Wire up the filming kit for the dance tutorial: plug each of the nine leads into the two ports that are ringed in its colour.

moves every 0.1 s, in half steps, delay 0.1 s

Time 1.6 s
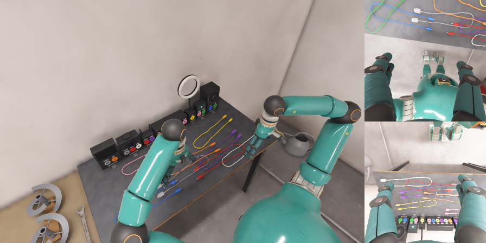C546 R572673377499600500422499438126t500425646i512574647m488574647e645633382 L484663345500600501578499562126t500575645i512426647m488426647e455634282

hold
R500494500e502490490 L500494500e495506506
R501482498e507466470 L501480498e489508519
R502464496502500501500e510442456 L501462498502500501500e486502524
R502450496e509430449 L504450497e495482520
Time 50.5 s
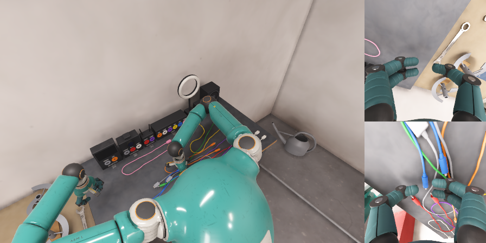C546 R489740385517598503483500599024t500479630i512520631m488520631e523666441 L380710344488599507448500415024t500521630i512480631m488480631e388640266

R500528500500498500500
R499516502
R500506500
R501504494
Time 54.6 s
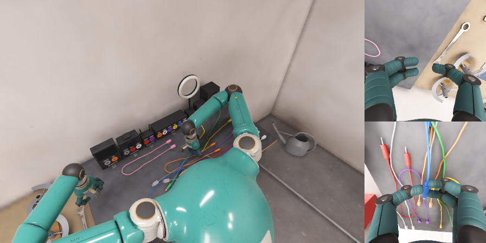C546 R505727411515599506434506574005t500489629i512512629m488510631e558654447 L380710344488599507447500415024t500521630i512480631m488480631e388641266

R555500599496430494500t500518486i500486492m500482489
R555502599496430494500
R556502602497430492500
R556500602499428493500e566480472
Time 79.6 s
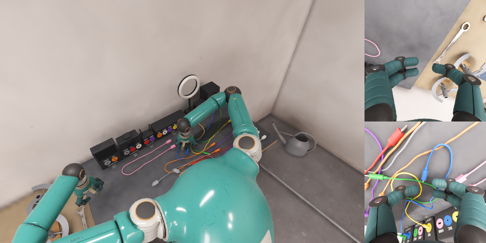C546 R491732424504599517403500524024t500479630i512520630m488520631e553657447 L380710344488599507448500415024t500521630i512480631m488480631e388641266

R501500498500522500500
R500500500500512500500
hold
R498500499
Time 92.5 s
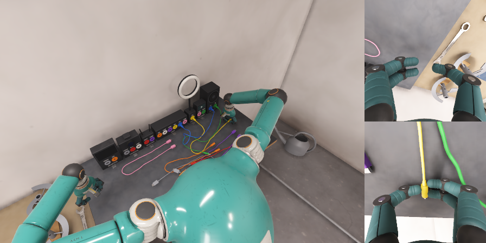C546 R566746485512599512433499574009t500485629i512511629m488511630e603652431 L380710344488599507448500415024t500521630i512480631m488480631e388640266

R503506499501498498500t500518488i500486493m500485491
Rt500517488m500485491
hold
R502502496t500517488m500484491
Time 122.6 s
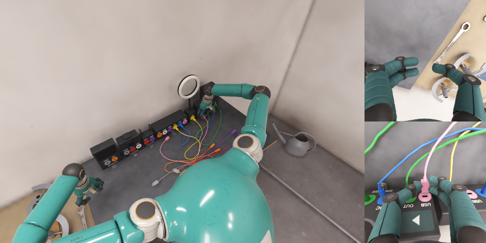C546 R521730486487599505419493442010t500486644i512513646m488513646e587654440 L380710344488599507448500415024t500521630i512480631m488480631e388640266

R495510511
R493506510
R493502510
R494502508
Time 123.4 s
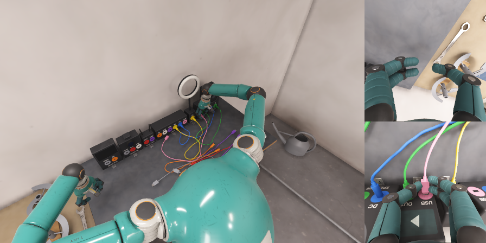C546 R519732490487599505419493441011t500486644i512513646m488513646e583656442 L380710344488599507447500415024t500521630i512480631m488480631e388640266

R490500515
R491500514
hold
hold
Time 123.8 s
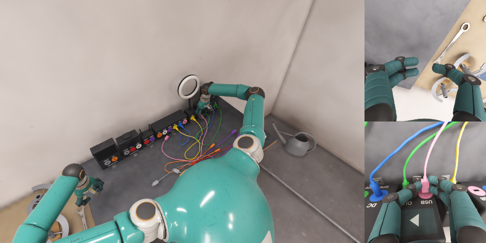C546 R518732490488599504419493441010t500486644i512513646m488513646e582656443 L380710344488599507447500415024t500521630i512480631m488480631e388640266

R490500517t500532481i500472485m500474486
R486500520t500532480i500471484m500473485
R486500520t500533478i500472485m500473486
hold
R491500514
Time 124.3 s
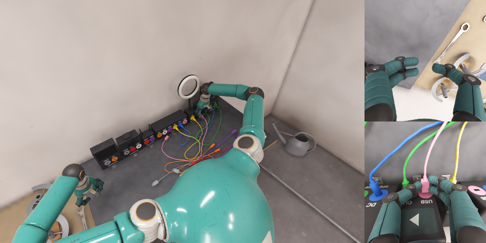C546 R518732491488599504419493441010t500486644i512513646m488513646e581657443 L380709344488599507447500415024t500521630i512480631m488480631e388640266

R497500505
R498502504
hold
hold
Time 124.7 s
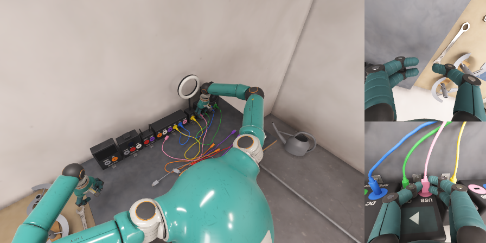C546 R518732491487599505420493441010t500487644i512514646m488513646e581657443 L380710344488599507448500415024t500521630i512480631m488480631e388640266

R498502504t500518492i500485494m500486494
R499502502t500499500i500499500m500499500
Rt500498500i500501500m500501500
R500502500t500498500i500502500m500502500
Rt500498500i500503500m500503500
R501498498
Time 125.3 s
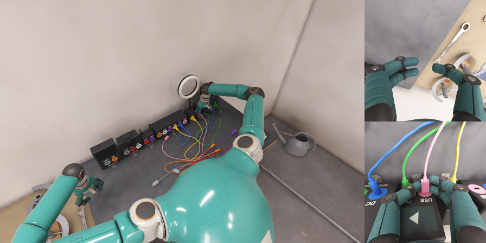C546 R518732491487599505419493441015t500484644i512516647m488516646e582656443 L380710344488599507448500415024t500521630i512480631m488480631e388640266

R506480492e506480496
R506462483t500496500i500504500m500504500e515474492
R491458467t500487501i500513500m500512500
R467468453t500484501i500516500m500516500
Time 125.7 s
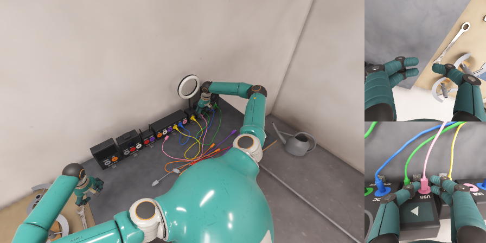C546 R518727488487599506419493441021t500481644i512519647m488519646e583653442 L380710344488599507447500415024t500521630i512480631m488480631e388640266

R439482438501502498500t500487501
R416494429503502499500i500507500
R404500428504502500500t500497500m500503500e446494516
R398502430505502498500t500498500
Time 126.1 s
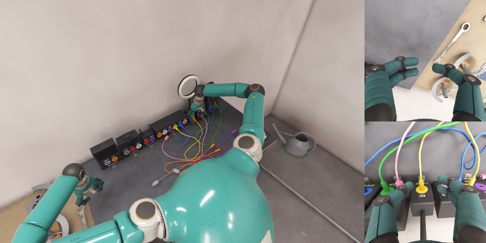C546 R504724475488599508419494442050t500466645i512533647m488533646e581652442 L380710344488599507448500415024t500521630i512480631m488480631e388640266

R396500431505502498500
R397500432503504499500
R397500432503504499500e407502509
R402502436505502498500e403500503
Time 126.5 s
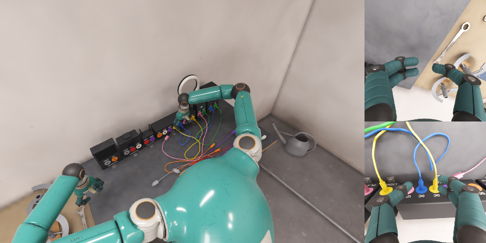C546 R482724460490599511417498444051t500465645i512534647m488534646e564652446 L380710344488599507448500415024t500521630i512480631m488480631e388640266

R415502442e410500497
R430500451
R452498466502500501500
R468500478
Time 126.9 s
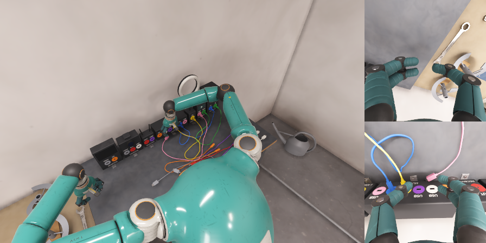C546 R465724448491599514417500444052t500465645i512534647m488534646e545652446 L380710344488599507448500415024t500521630i512480631m488480631e388640266

R483500490
R493500497
hold
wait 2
R483512494491500500500
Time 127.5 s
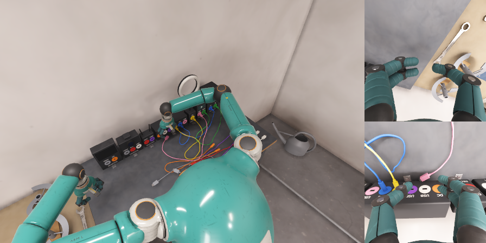C546 R462724446491599514417500444052t500465645i512534647m488534646e540652445 L380710344488599507447500415024t500521630i512480631m488480631e388640266

R463524489484500501500
R452530489477500502500
R451532488474498503500
R451532486479498503500
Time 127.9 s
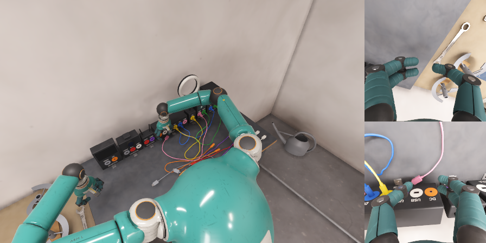C546 R455728444490599503417493445052t500465645i512534647m488534646e534657444 L380710344488599507448500415024t500521630i512480631m488480631e388640266

R455532488488500503500
R465532490495500502500
R477534492
R489532495e483512494
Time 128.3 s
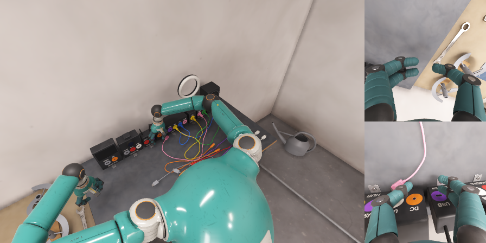C546 R445735441488599492418486445052t500465645i512534647m488534646e526665442 L380710344488599507448500415024t500521630i512480631m488480631e388640266

R495528497
R498514499
R501506498
R507502494
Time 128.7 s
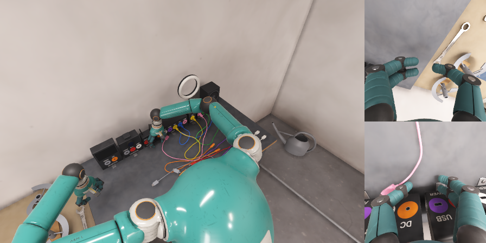C546 R444740440488599492418486445052t500465645i512534647m488534646e524667441 L380710344488599507447500415024t500521630i512480631m488480631e388640266

R514502489
R525502481
R535502472
R540500466
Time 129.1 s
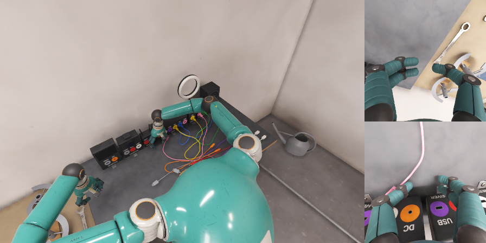C546 R447740438488599492418486445051t500465645i512534647m488534646e526667442 L380710344488599507448500415024t500521630i512480631m488480631e388640266

R542500467
R542500467
R542500467498500499500e531488508
R540500466e530486507
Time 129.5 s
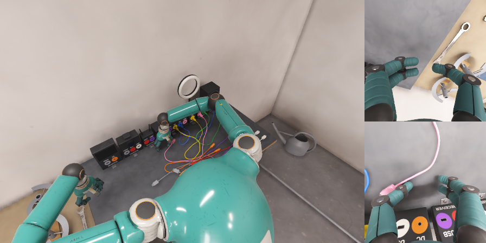C546 R456740431488599493418486445051t500465645i512534647m488534646e535665445 L380710344488599507448500415024t500521630i512480631m488480631e388640266

R540500466t500499501
R535500472t500499500
R529500476
R522502482
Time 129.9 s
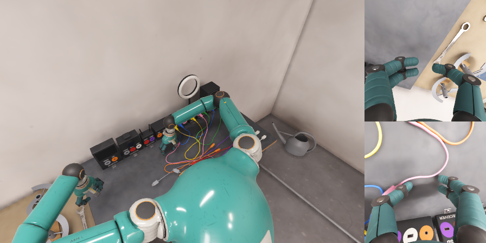C546 R464740424488599492418486445052t500465646i512534647m488534646e541663446 L380710344488599507448500415024t500521630i512480631m488480631e388641266

R514498489t500504500i500496500m500496500
R506478496t500512500i500488500m500488500
R497458505i500488500
R496452527504502500500t500504499i500497499m500497499
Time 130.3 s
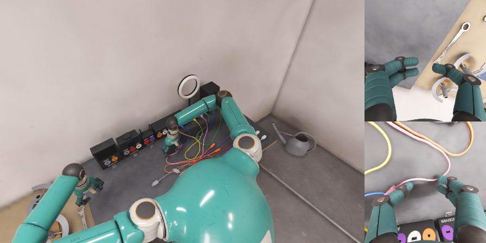C546 R468739421488599492418486445045t500468646i512530647m488530646e543662446 L380710344488599507448500415024t500521630i512480631m488480631e388641266

R498456546512504499500t500516495i500487496m500488497
R500462555516504499500t500504499i500496499m500497499
R501468558518504500500t500517495i500486497m500487497e504470497
R503478546513504500500t500496503i500503502m500502502
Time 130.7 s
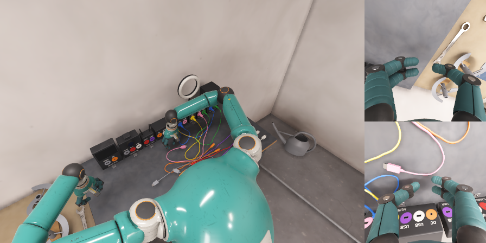C546 R467729430489599500416490446019t500482643i512518645m488519645e545656446 L380710344488599507448500415024t500521630i512480631m488480631e388641266

R502484529509504500500t500506498i500495499m500495499
R499494515t500491503i500506502m500505502
R499498506503500499500t500494502
R499500502m500505502
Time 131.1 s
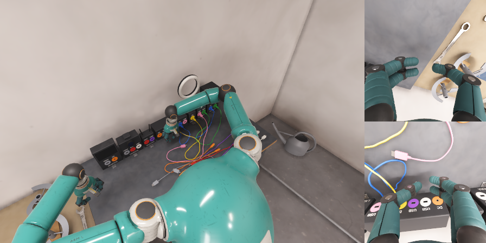C546 R468726437489599507415494448014t500485643i512516645m488516645e546653446 L380710344488599507448500415024t500521630i512480631m488480631e388641266

Ri500503501
hold
hold
R507500499500514500500
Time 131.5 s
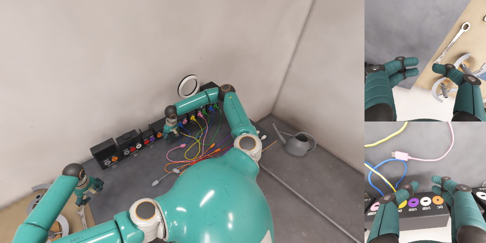C546 R467725437489599508415495447025t500478646i512521647m488521647e546653446 L380710344488599507448500415024t500521630i512480631m488480631e388641266

R515502496500532500500
R520502494500552500500
R522504495500566500500
R521504497500574500500e503490499
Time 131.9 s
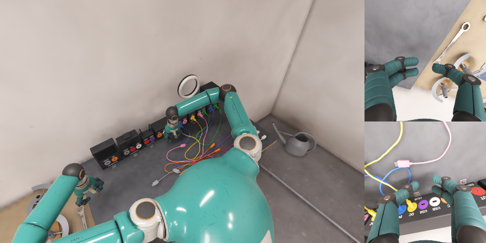C546 R471726436492599511404495474026t500478646i512521647m488521647e547652446 L380710344488599507447500415024t500521630i512480631m488480631e388641266

R520504494498578499500
R518502495500580500500
R518504495500580500500
R520502496500578500500
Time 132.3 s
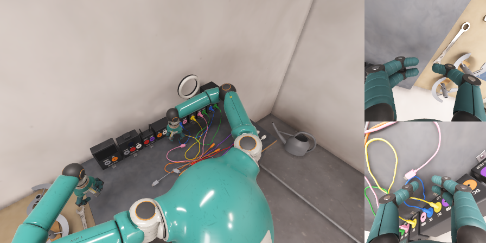C546 R475727436499599513405495532026t500478646i512521647m488521647e546651446 L380710344488599507448500415024t500521630i512480631m488480631e388640266

R520504496500578500500e498496499
R520504496500578500500e500494500
R518502495500576500500e502498501
R520502496500566500500e506500501
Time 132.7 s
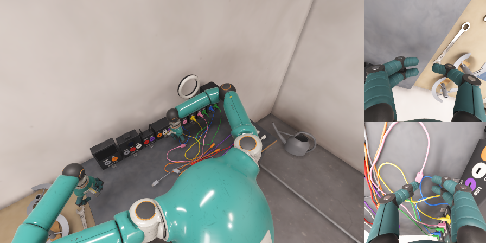C546 R480727435506599511438495579026t500478646i512521647m488521647e546651446 L380710344488599507448500415024t500521630i512480631m488480631e388640266

R519500498500554500500
R517504497500538500500
R512504497500524500500
R507502499500512500500
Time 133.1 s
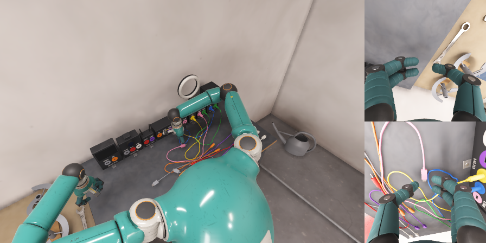C546 R484728434510599509470495595026t500478646i512521647m488521647e548651446 L380710344488599507448500415024t500521630i512480631m488480631e388640266

hold
hold
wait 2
R486512496
R473524492500498500500
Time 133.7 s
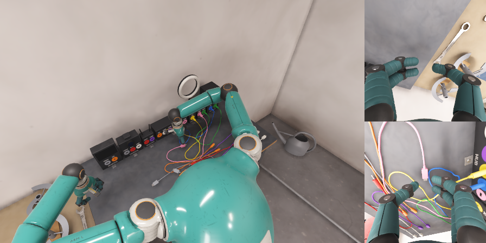C546 R484728434510599508473495596026t500478646i512521647m488521647e548652446 L380710344488599507448500415024t500521630i512480631m488480631e388641266

R467534491500496500500
R468534494
R478534494500498500500
R486534496
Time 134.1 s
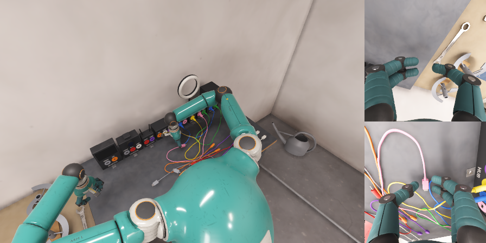C546 R478734432510599508472495596026t500478646i512521647m488521647e541656446 L380710344488599507448500415024t500521630i512480631m488480631e388641266

R492532498
R496524498
R500514500
R504504502
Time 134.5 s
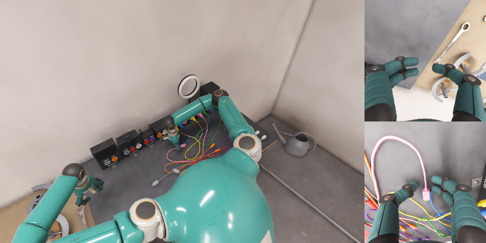C546 R476741432510599508471495596026t500478646i512521647m488521647e538660445 L380710344488599507447500415024t500521630i512480631m488480631e388641266

R512502503e510492502
R522502506
R527500508
R529500509
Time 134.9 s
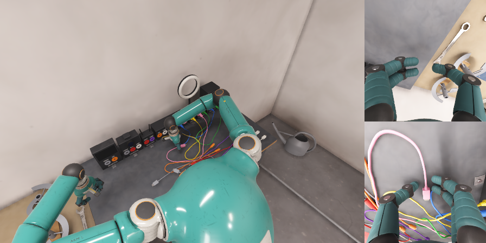C546 R478741432510599508471495596025t500478645i512521647m488521647e540659446 L380710344488599507448500415024t500521630i512480631m488480631e388641266

R525502507
R518502504t500504500i500496500m500495500
R510504502t500505500i500495500
R504506502t500505500i500495500m500494500
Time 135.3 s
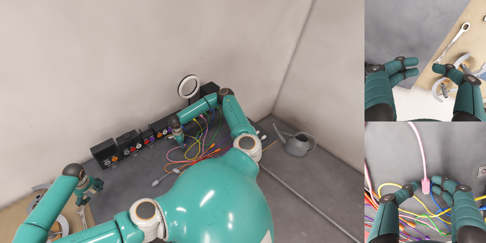C546 R483741434510599508471495596024t500479645i512520647m488520647e545659447 L380710344488599507447500415024t500521630i512480631m488480631e388641266

Rt500505500i500495500m500494500
Rt500505500i500495500m500494500
Rt500502500i500495500m500494500
R500508504t500499500i500499500m500493499
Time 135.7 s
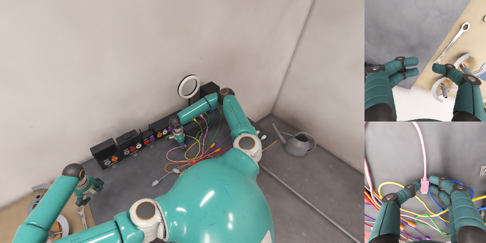C546 R484741433510599508471495596015t500483646i512515647m488515647e546659447 L380710344488599507448500415024t500521630i512480631m488480631e388641266

Rm500492499
Rm500492499
Rt500501500i500499500m500497499
Rt500513495i500489496m500488494
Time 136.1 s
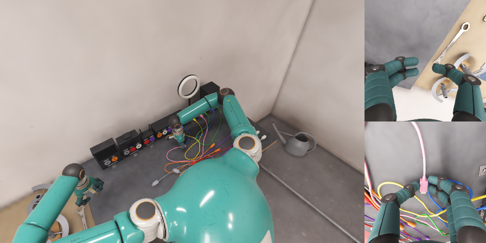C546 R483741434510599508471495596014t500481646i512514647m488512648e546659447 L380710344488599507448500415024t500521630i512480631m488480631e388641266

Rt500525488i500480491m500479489
Rt500533481i500474486m500472484
Rt500532482i500476487
R500506500t500530483m500474486
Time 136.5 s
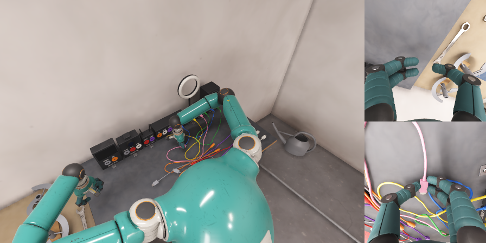C546 R484742434510599508471495596009t500484644i512510645m488510647e546659447 L380710344488599507447500415024t500521630i512480631m488480631e388641266

R500504500i500477489
R500494500
R500478500
R497462501t500526487i500480490m500477488
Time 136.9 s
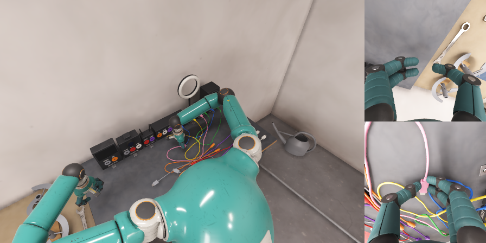C546 R484741434510599508471495596008t500485644i512510646m488510647e546659447 L380710344488599507448500415024t500521630i512480631m488480631e388641266

R498456499t500521491i500484493m500481491
R500464500
R500474500t500521490
R500486500
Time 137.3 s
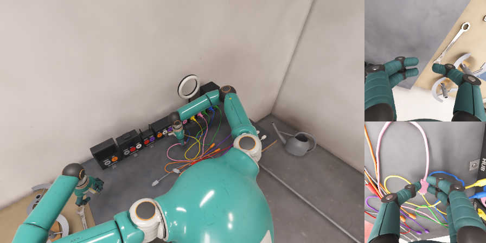C546 R484733434510599508471495596009t500484644i512510646m488510647e547655446 L380710344488599507448500415024t500521630i512480631m488480631e388641266

R500494500
hold
hold
R506490510500486500500
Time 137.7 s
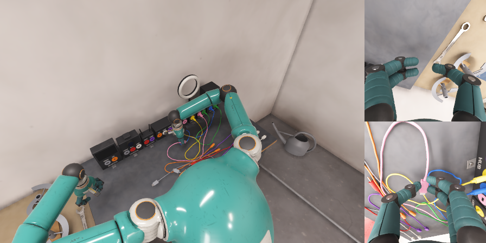C546 R484731434510599508471495596009t500484644i512510646m488510647e548654446 L380710344488599507448500415024t500521630i512480631m488480631e388641266

R513482519500470500500e521484499
R517476526499452502500e534478498
R519474529497436501500
R521476530498428499500
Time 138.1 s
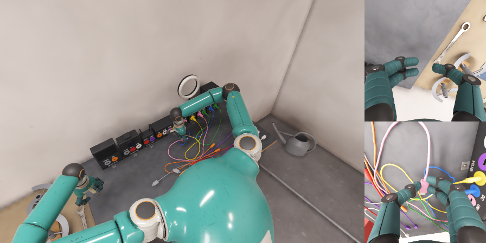C546 R486728438508599510452495587009t500484644i512510646m488510647e552651446 L380710344488599507448500415024t500521630i512480631m488480631e388640266

R521480530500426500500t500525487i500482491m500478489
R521486530500428500500t500528485i500480489m500476487
R521490530500426500500t500530483i500477488m500474486
R521496530500426500500e543492494
